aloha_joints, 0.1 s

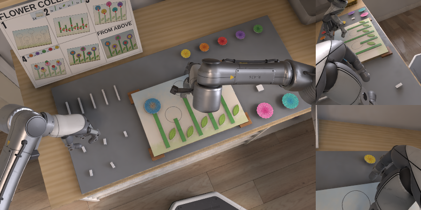R joints 82 36 -62 101 -130 95 -71, 635 8 75, 14 26 -96, 88 -47 0, 40, tips 13 12 129, 16 89 131, 7 47 80, -11 44 71. L joints 69 93 -55 107 141 -80 -42, 485 362 149, -28 -5 -96, -18 98 0, 9, tips 17 -33 122, 18 -69 124, 7 -47 80, -11 -43 71. Torso joints 575. Base. Camera 250 194 1089, 31 -7 -95, -24 -97 0
[1.202, 1.620, -0.961, 1.876, 2.461, -1.402, -0.738, 0.09, 0.017, -0.033, 0.122, 0.018, -0.069, 0.124, 0.007, -0.047, 0.080, -0.011, -0.043, 0.071, 1.432, 0.635, -1.081, 1.763, -2.276, 1.663, -1.243, 0.38, 0.013, 0.012, 0.129, 0.016, 0.089, 0.131, 0.007, 0.047, 0.080, -0.011, 0.044, 0.071, 0.575, 0.000, 0.000, 0.000]

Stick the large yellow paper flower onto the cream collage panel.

[1.202, 1.620, -0.962, 1.875, 2.460, -1.402, -0.738, 0.09, 0.017, -0.033, 0.122, 0.018, -0.068, 0.123, 0.006, -0.047, 0.080, -0.011, -0.044, 0.071, 1.401, 0.751, -1.075, 1.819, -2.252, 1.635, -1.275, 0.38, 0.013, 0.012, 0.129, 0.016, 0.089, 0.131, 0.007, 0.047, 0.080, -0.011, 0.044, 0.072, 0.575, 0.000, 0.000, 0.000]
